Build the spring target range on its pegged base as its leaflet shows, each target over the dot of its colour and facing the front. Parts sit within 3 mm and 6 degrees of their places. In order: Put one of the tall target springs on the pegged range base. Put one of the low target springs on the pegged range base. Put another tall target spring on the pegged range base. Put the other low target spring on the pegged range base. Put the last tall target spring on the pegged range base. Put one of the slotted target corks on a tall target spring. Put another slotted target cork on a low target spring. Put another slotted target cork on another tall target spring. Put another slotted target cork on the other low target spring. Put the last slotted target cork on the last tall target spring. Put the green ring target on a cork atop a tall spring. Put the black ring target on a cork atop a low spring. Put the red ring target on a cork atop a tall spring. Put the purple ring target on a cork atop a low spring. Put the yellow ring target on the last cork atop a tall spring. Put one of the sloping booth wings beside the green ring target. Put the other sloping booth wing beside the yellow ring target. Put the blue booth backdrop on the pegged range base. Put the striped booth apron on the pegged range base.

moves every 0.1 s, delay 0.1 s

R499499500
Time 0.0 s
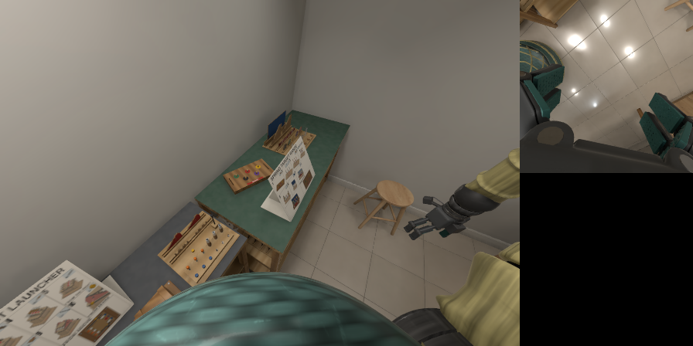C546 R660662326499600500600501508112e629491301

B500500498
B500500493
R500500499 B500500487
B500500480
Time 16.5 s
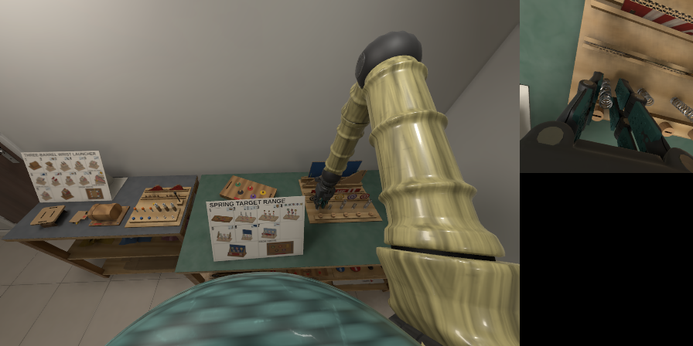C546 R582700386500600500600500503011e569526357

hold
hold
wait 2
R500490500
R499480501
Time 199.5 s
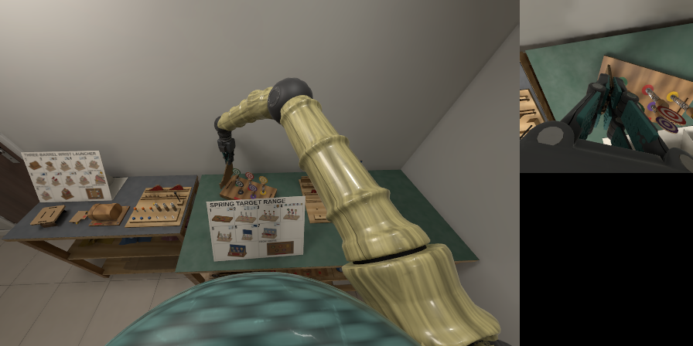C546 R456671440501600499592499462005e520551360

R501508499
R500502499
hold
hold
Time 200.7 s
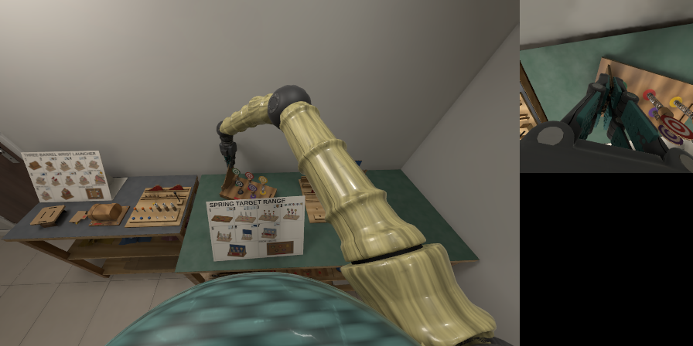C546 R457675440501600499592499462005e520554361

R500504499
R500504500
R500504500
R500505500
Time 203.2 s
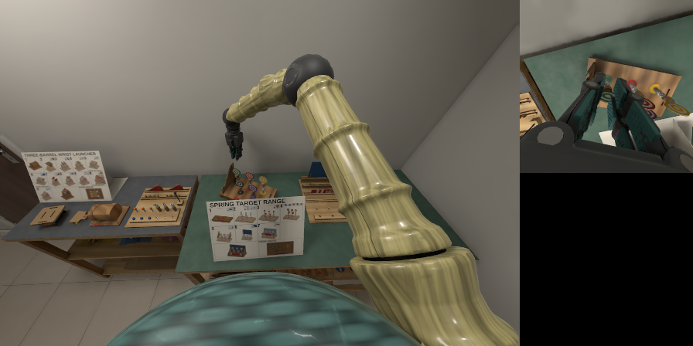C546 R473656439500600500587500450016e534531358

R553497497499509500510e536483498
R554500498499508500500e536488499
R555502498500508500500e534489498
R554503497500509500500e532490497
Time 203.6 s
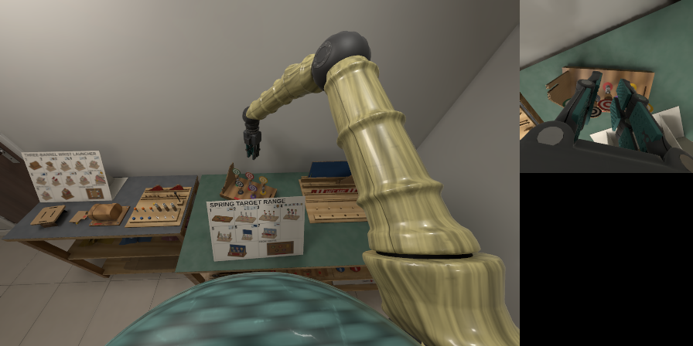C546 R496655438500600500580500440026e550524357

R553503496499509500500e531492497
R553502497499508499500e530492496
R553502498500508499500e530493495
R553503497500509500500e530494495
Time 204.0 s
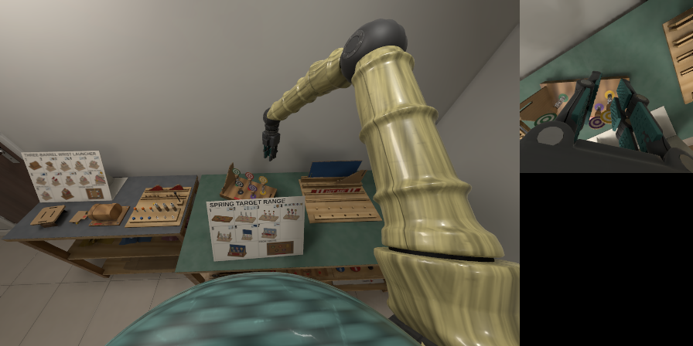C546 R520657437500600500571500430026e564521355

R554503496500509500500e530495495
R553501497500508499500e530496494
R553502497500508499500
R553503497500509500500
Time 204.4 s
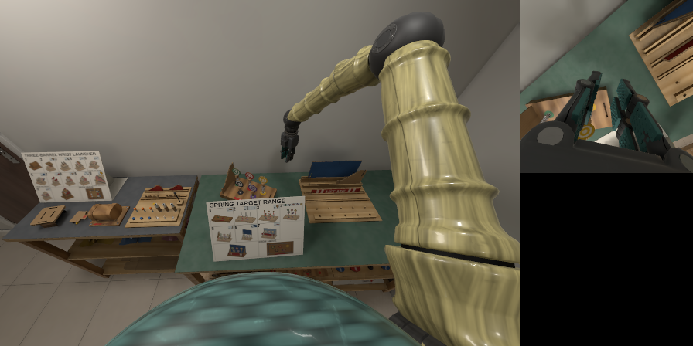C546 R544658436500600500561500421026e577519352

R553503497500509500500
R554503497500508499500e530501493
R553502497500508499500
R554502497500509500500
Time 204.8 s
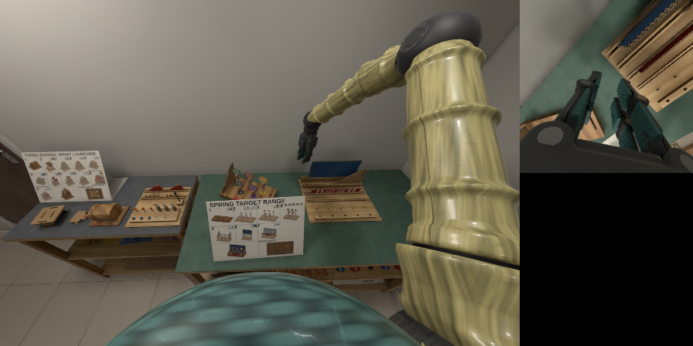C546 R568659435500600500550500414026e591519349

R553502497500509500500
R553503496500508500500
R553503497500508499500e528507492
R553502497500509499500
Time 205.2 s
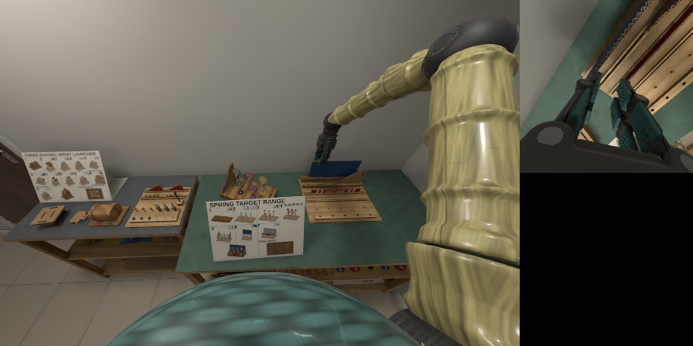C546 R592660433499600500539500408026e603521345

R553502497500509500500
R552502497500508500500
R551502497500508499500e524510492
R548503497500508499500
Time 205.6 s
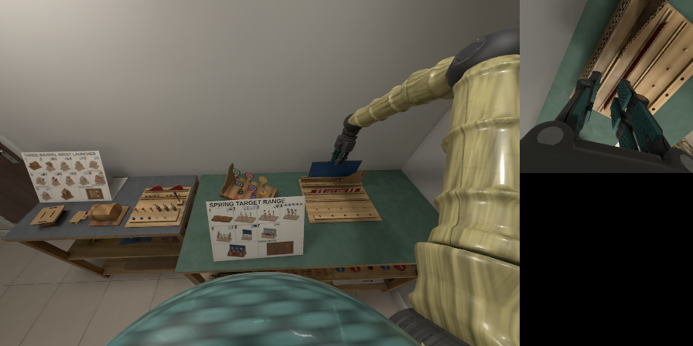C546 R615662432500600500526500403026e615525341

R544503497500507500500
R540503498500506500500
R537504497500506499500
R532505498500506499500
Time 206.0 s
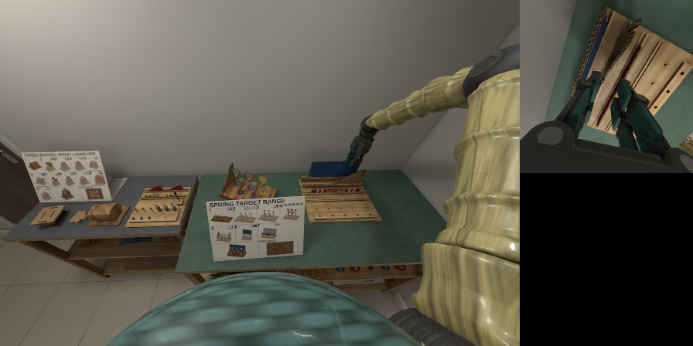C546 R634663431499600500516500401026e622530339

R529506498500505500500e514513496
R526507498500504500500e514513496
R522508498501504499500e510511498
R517510499501504499500
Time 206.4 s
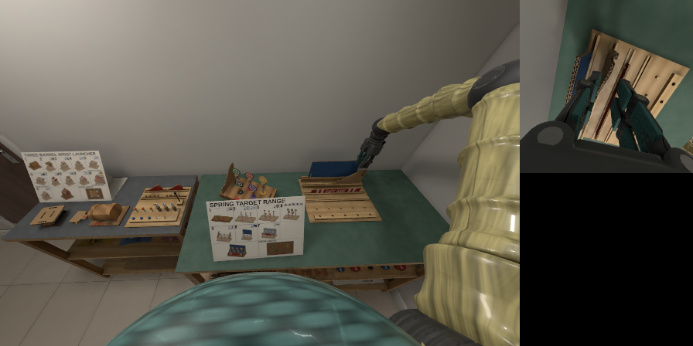C546 R647667431499600500508500400026e627536338

R513511499500504500500
R508510500
R504510499
hold
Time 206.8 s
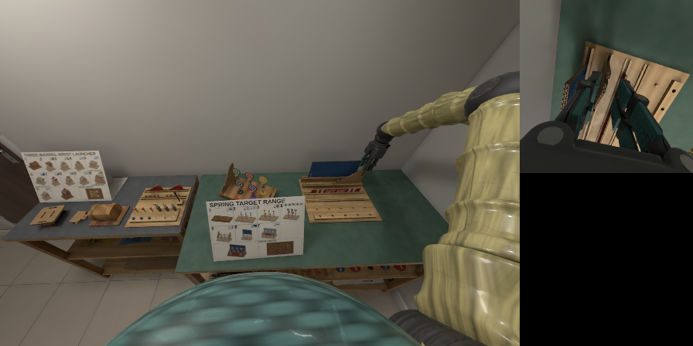C546 R652672430499600500504500400026e629540338

R500500499
hold
hold
hold
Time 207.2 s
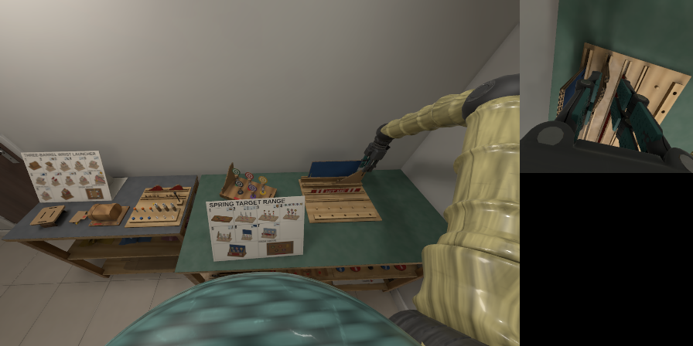C546 R653672430500600500504500400026e629540338

hold
R499505501
R499512501
R499517501
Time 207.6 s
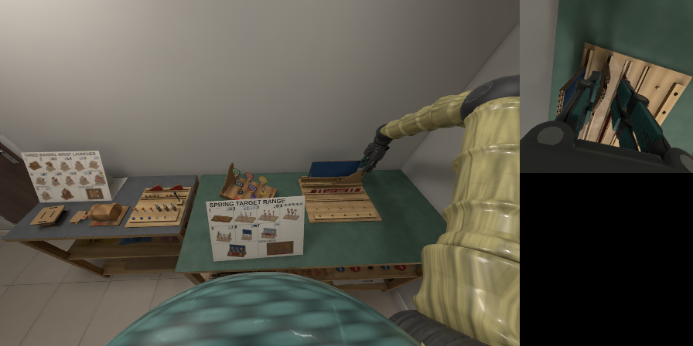C546 R653675431500600500504500400026e629543340

R499518501
R499514501
R499508501
R499503500
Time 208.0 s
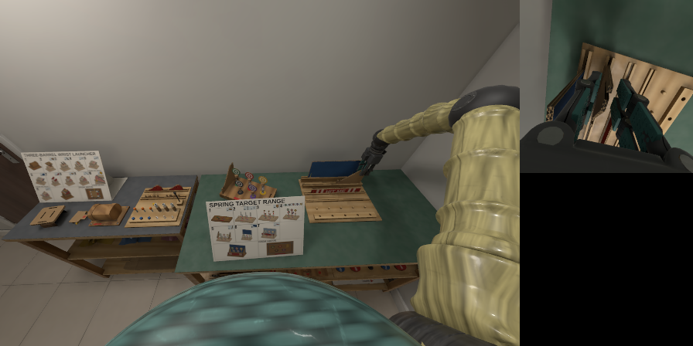C546 R653681431499600500504500400026e628547341

hold
hold
R500499500500500500474
hold
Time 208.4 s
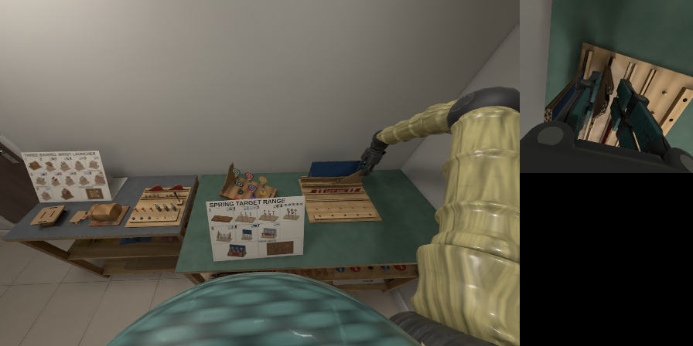C546 R653682431499600500504500400025e628548341

R499499499
hold
hold
hold
hold
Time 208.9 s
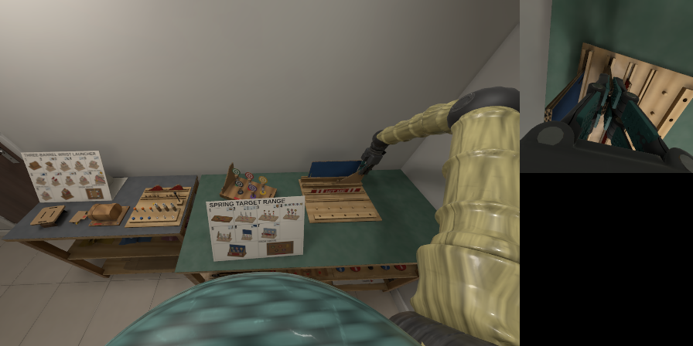C546 R653682431499600500504500400005e628548341

R499492500
R499485500
R499476499500499500500
R498470499500498500500
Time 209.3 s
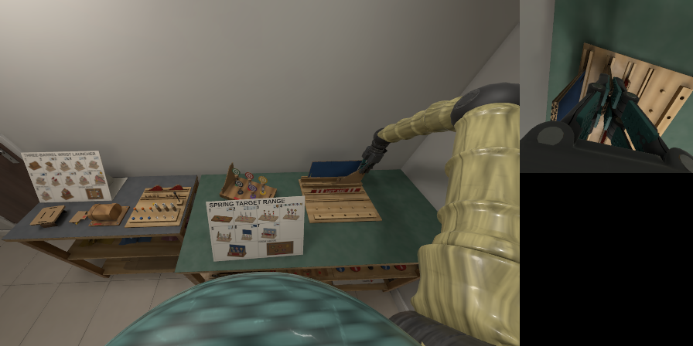C546 R653676431499600500504500400005e628543340

R494471499500496500500e502480492
R490476499500495499500e500482494
R486483498499495500500
R481490497499495500500
